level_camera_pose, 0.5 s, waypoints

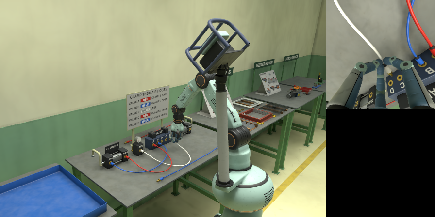R 118 859 1786, -2 100 5, -86 -4 50, 2, tips 0 -3 146, 12 8 146, -8 4 144. Base. Camera 932, 1 32 95, 100 -3 0
R529715696498600505414496550002t500500500i500500500m500500500 B500500500

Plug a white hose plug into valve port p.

R519720698496600505403495525000t500514492i484489490m512494493
